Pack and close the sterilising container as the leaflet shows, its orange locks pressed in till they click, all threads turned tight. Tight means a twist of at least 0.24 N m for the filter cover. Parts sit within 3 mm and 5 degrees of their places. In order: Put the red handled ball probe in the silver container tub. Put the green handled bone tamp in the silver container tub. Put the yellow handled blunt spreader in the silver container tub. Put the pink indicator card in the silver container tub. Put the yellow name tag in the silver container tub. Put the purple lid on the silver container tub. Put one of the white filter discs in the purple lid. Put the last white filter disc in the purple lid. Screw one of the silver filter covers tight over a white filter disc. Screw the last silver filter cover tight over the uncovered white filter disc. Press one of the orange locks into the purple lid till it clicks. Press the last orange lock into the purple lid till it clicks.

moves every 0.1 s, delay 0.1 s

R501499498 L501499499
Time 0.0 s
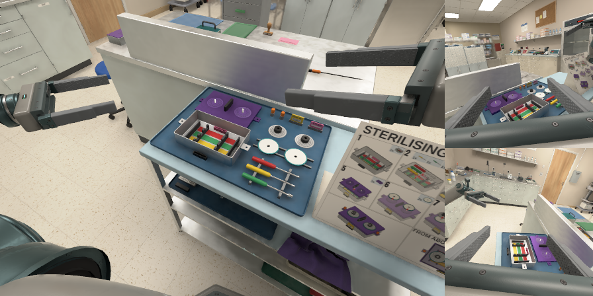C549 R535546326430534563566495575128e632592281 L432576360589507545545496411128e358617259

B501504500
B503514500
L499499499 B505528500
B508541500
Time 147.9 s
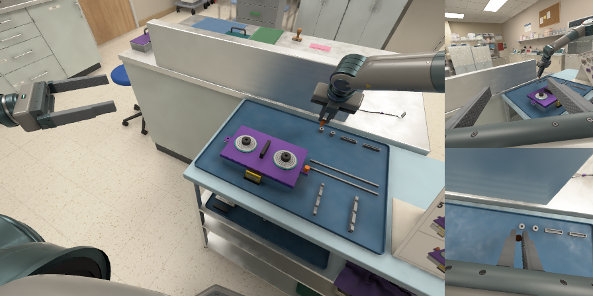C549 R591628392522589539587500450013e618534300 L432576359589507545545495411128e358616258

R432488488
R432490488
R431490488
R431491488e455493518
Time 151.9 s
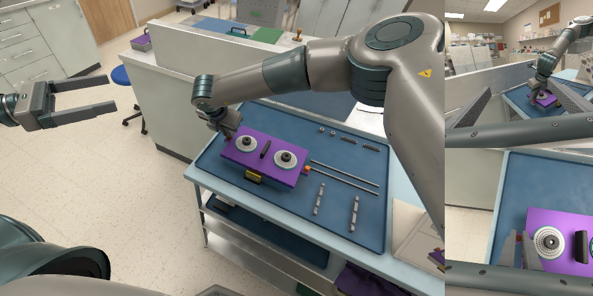C549 R507635380523590538586500449013e561538319 L432576359589507545545495411128e358616258

hold
hold
R501500498
R501499498
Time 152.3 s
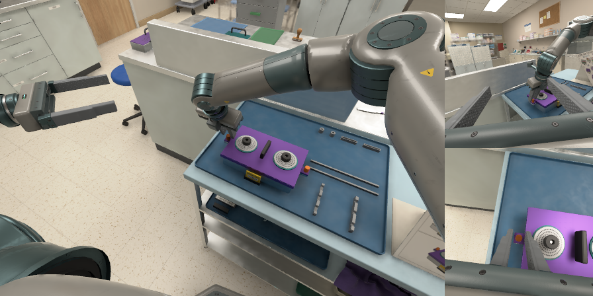C549 R507634380522590538586500449027e561538319 L433576359589507545545496411128e358616258

R501492498
R503482495
R510472486500500500503
R518466475499500500519e523469492
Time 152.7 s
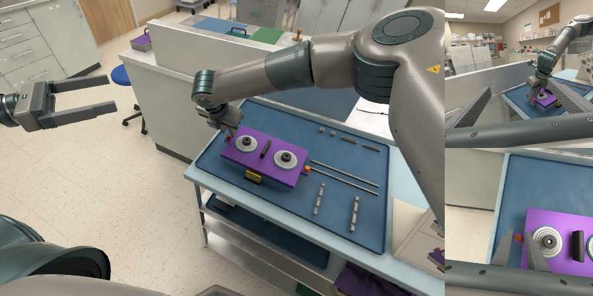C549 R507631379522590538586500449027e562536319 L433576359589507545545495411128e358616258

R526462464498500501500e533463489
R531460457498500501518e539460485
R534461452497500501500
R535462451497500501506
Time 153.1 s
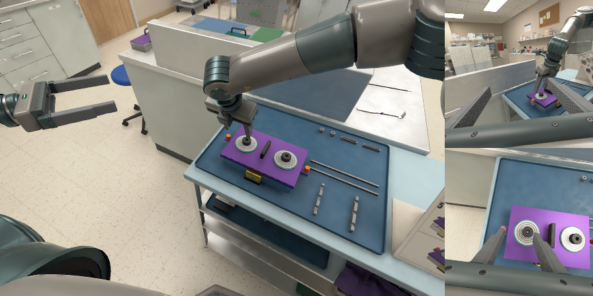C549 R517617366521591537586501450064e576521314 L433576359589507545545496411128e358616258

R535464451496500501500
R534468453497500501500
R528477460497500501500
R521486470
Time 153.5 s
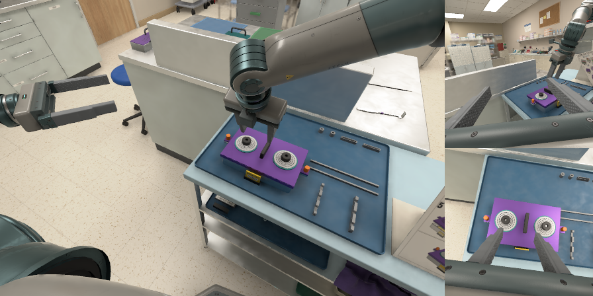C549 R527607352519592534587501450070e588513308 L432576359589507545545496411128e358616259

R512493483
R506497492
hold
R501499498
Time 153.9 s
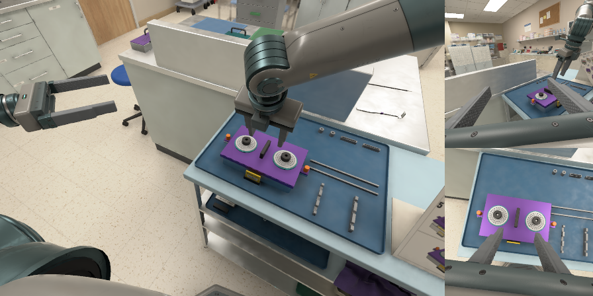C549 R530604346519592533587500450070e594509304 L432576359589507545545496411128e358616259

hold
hold
hold
hold
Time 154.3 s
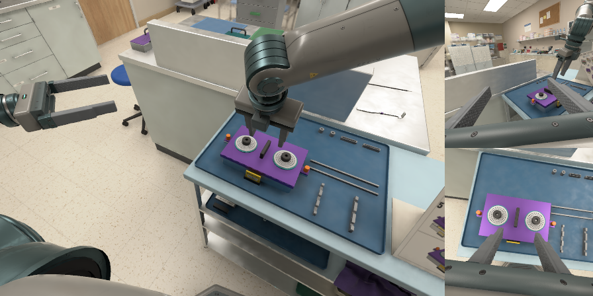C549 R531604346519593533587500450070e594509304 L432576359589507545545496411128e358616259

hold
hold
hold
hold
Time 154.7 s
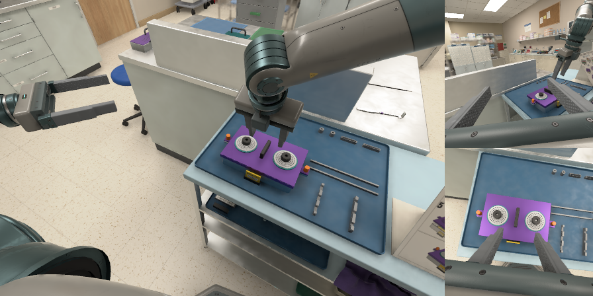C549 R531604346519593533587500450070e594509304 L432576359589507545545496411128e358616259

done
